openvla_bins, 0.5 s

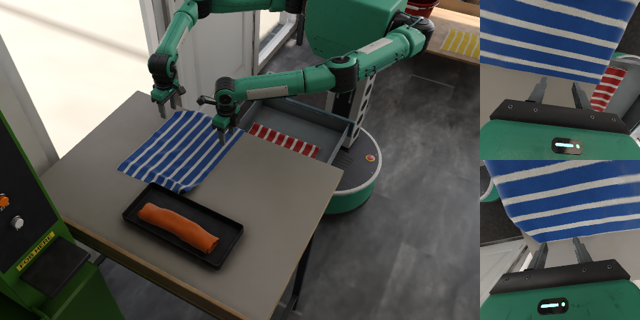R -272 -188 1607, -1 66 75, -50 64 -58, 52. L -47 -85 1517, 0 66 75, 50 -65 57, 52. Base. Camera 1941, 0 -66 -75

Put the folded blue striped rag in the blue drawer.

126 146 148 128 128 128 120 123 146 148 128 128 128 120 128 128 128
